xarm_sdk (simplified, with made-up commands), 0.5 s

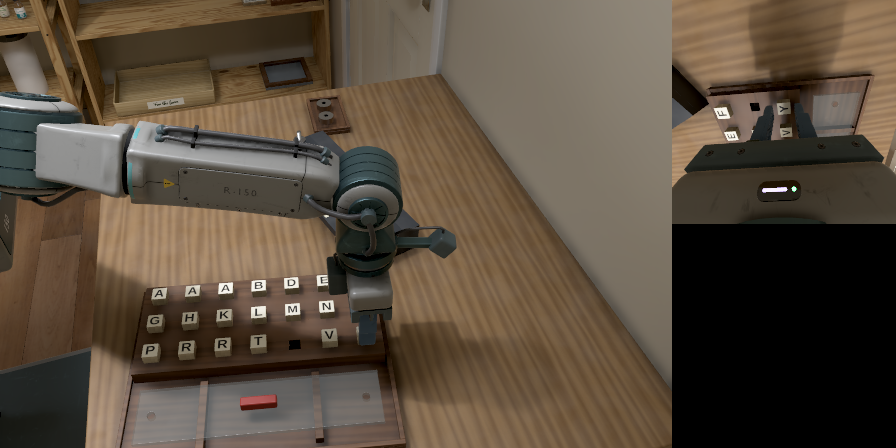R 624 -426 60, 0 0 -100, -22 -97 0, 30. Camera 448 -896 697, 21 70 -68, 95 -31 -2
arm.set_servo_cartesian([623.8, -426.0, 59.7, -179.8, 0.0, -12.9])
arm.set_gripper_position(231)

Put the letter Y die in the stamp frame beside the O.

arm.set_servo_cartesian([624.1, -425.3, 42.1, -179.8, 0.0, -13.0])
